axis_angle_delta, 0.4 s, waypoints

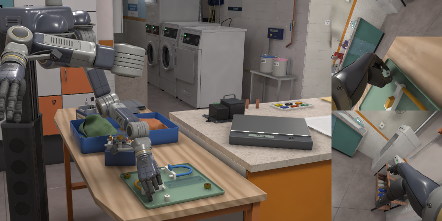R 82 -629 424, 0 -34 -94, 14 -93 34, 96, tips 15 -12 123, 21 106 124, 4 106 125, -13 107 122, -28 104 102. L 392 -229 26, 26 2 -97, -10 100 0, 7, tips 15 -30 124, 16 -61 126, 7 -44 75, -10 -40 66, -22 -39 59. Base. Camera 451 -1596 699, 0 97 -26, 100 1 1

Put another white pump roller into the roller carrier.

right position: 0.0 0.0 0.0
left position: 0.0 -0.1 0.8; gripper: 0.0; thumb: 0.1 -0.8 -0.3; index: 0.1 0.8 -0.3; middle: 0.0 0.0 -0.3; ring: 0.0 0.0 -0.4; little: 0.1 -0.1 -0.3
base: 0.0 0.0 0.0
